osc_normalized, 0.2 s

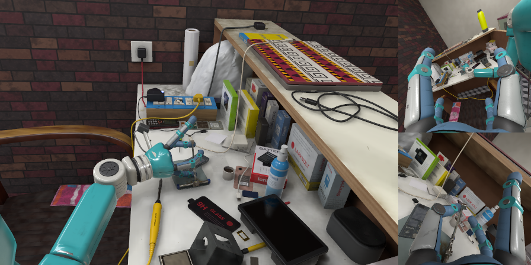R 515 -555 94, 39 -92 8, -92 -40 -5, 22, tips 0 -17 123, 90 0 114, 0 18 123, -83 0 118. L 337 63 346, 8 -99 -7, -95 -10 31, 126, tips 0 73 123, 73 0 123, 0 -73 123, -73 0 123. Camera -131 -443 528, 85 -16 -51, -14 -99 7

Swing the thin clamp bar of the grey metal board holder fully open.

[-0.010, -0.001, 0.000, 0.001, -0.048, -0.037, 0.66, 0.000, 0.000, 0.000, 0.000, 0.000, 0.000, 0.000, 0.000, 0.000, 0.000, 0.000, 0.000, -0.002, 0.000, 0.001, 0.000, 0.000, 0.000, -1.00, 0.000, 0.000, 0.000, 0.000, 0.000, 0.000, 0.000, 0.000, 0.000, 0.000, 0.000, 0.000]
